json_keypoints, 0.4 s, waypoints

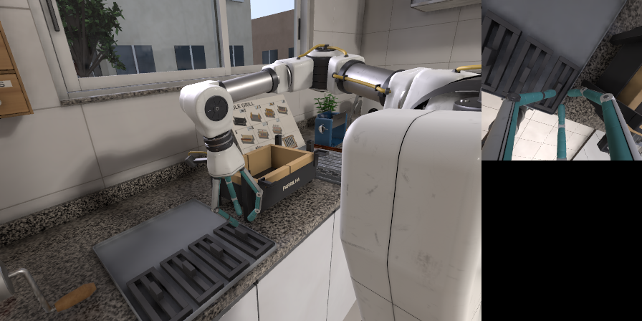R 409 -24 71, 3 -21 -98, 15 -97 22, 29, tips 0 -21 199, 18 10 199, -18 10 199. Base. Camera -32 274 421, 77 -54 -35, -59 -80 -7
{"arm": {"points": [405.1, 2.0, 187.9, 405.0, 0.1, 65.5, 412.3, -47.2, 76.0], "thumb": [0.0, -20.9, 199.4], "index": [18.0, 10.3, 199.3], "middle": [-18.4, 10.3, 199.5]}, "base": [0.0, 0.0, 0.000]}

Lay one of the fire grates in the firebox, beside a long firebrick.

{"arm": {"points": [405.5, 2.1, 149.6, 405.6, 0.7, 27.1, 413.3, -46.7, 37.5], "thumb": [0.0, -19.5, 199.4], "index": [17.7, 10.1, 199.1], "middle": [-17.5, 9.8, 199.4]}, "base": [0.1, 0.1, 0.000]}
